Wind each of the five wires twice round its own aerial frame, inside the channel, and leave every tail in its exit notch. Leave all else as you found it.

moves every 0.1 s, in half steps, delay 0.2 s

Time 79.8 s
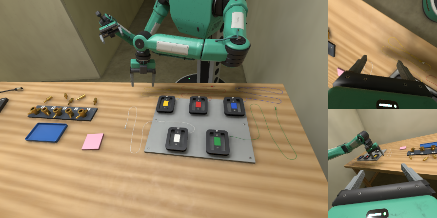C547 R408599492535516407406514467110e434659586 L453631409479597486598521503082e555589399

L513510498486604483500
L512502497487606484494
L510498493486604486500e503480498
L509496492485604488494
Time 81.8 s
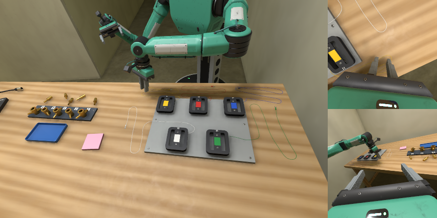C547 R408599492535516407406514467110e434659586 L454634406485598490439499580018e554579398

L501498504494544494500
L502498503496526498500
L501498502497514499500
L501498502499506498500
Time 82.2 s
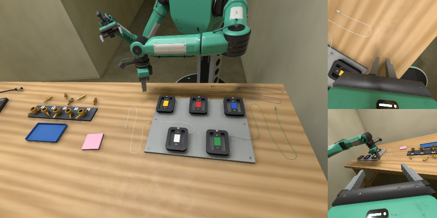C547 R408599492535516407406514467110e434659586 L454634406486599490479507598019e553578399

hold
hold
L501502502506502491500
L499510503511504483500
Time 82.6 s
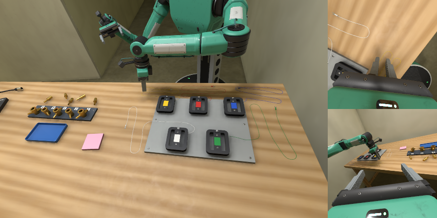C547 R408599492535516407406514467110e434659586 L454634407486599490484508598019e553578399

L497522502512504482500
L498532501512504485500
L503532501506502491500
L503524501
